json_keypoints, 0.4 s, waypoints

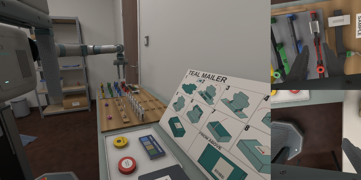R 456 -391 278, 0 0 -100, 0 -100 0, 128. L 545 603 120, 1 0 -100, 97 25 1, 33. Base. Camera 612 -589 352, 5 96 -29, 100 -6 -3
{"right": {"points": [456.6, -391.5, 397.7, 456.3, -317.5, 277.7, 456.4, -465.5, 277.7]}, "left": {"points": [544.8, 602.6, 240.5, 571.3, 609.1, 120.6, 519.6, 596.0, 120.3]}, "base": [0.0, 0.0, 0.000]}

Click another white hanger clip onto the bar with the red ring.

{"right": {"points": [456.8, -392.1, 396.9, 456.6, -318.0, 277.0, 456.7, -466.0, 276.8]}, "left": {"points": [575.1, 424.6, 237.0, 601.1, 430.9, 117.1, 549.5, 417.7, 117.0]}, "base": [0.0, -0.1, 0.000]}
